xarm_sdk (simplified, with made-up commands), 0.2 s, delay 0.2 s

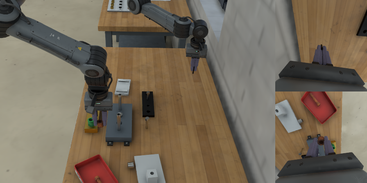R 353 -323 187, -1 0 -100, -72 -69 0, 23. L 360 281 142, 0 0 -100, -80 -60 0, 5. Base. Camera 991 -834 963, -53 59 -62, 73 68 2
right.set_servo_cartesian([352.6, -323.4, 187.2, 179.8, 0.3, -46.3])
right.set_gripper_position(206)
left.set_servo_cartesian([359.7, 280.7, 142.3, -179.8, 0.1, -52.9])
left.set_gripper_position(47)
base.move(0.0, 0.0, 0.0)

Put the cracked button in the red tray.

right.set_servo_cartesian([382.4, -398.0, 164.3, 179.8, -0.2, -46.3])
right.set_gripper_position(2)
left.set_servo_cartesian([359.8, 280.7, 142.5, -179.8, 0.1, -52.9])
left.set_gripper_position(0)
